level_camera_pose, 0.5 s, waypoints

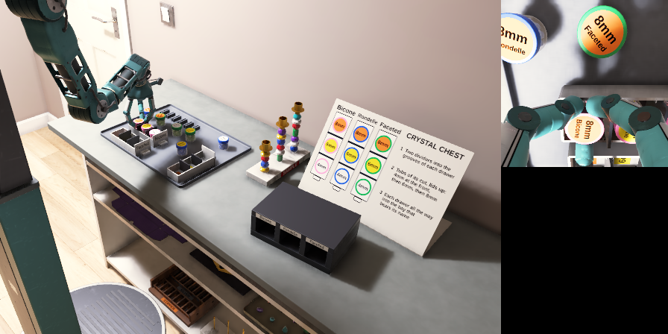R -369 826 1481, 0 100 0, 29 0 -96, 26, tips 0 -10 154, 10 5 153, -37 21 153. Base. Camera 1728, 2 57 82, 100 -3 0
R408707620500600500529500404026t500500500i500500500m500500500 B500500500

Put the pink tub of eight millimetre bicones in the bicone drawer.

R408707620500600500529500404029t500498498i498499498m492505499
